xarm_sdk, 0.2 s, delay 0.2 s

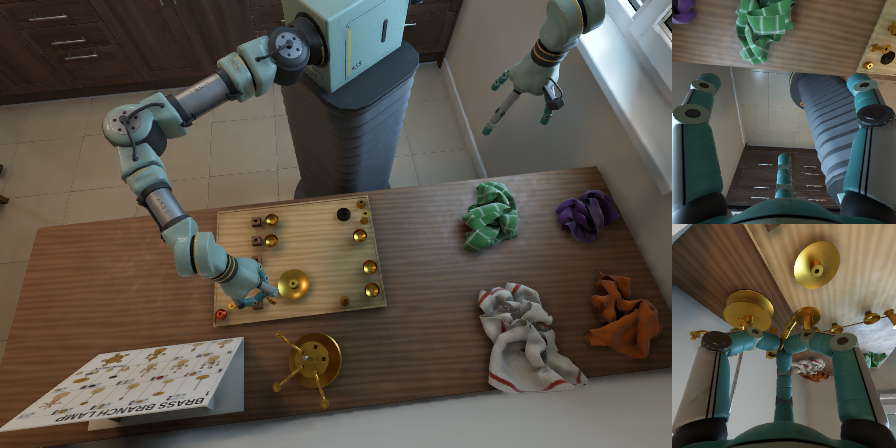R 380 -587 216, 34 20 -92, -4 98 20, 5, tips 0 -14 132, 7 4 132, -7 4 132. L 472 113 396, 0 0 -100, 0 -100 0, 142, tips 0 82 147, 71 -41 147, -71 -41 147. Base. Camera 623 -553 1010, -31 25 -92, 66 75 -2
right.set_servo_cartesian([380.4, -587.1, 216.0, 167.6, 20.0, 177.8])
right.set_gripper_position(27)
right.move_thumb(0.0, -13.8, 132.3)
right.move_index(7.2, 4.4, 131.9)
right.move_middle(-7.2, 4.5, 131.6)
left.set_servo_cartesian([471.5, 112.6, 396.4, -179.9, 0.1, 0.1])
left.set_gripper_position(850)
left.move_thumb(0.0, 82.0, 146.6)
left.move_index(71.1, -41.0, 146.5)
left.move_middle(-71.1, -41.1, 146.5)
base.move(0.0, 0.0, 0.0)

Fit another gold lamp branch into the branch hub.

right.set_servo_cartesian([438.1, -573.8, 222.1, 163.7, 17.7, 156.1])
right.set_gripper_position(0)
right.move_thumb(0.0, -9.4, 129.7)
right.move_index(6.1, 0.7, 129.9)
right.move_middle(-6.1, 0.7, 129.6)
left.set_servo_cartesian([471.4, 112.6, 396.4, -180.0, 0.1, 0.1])
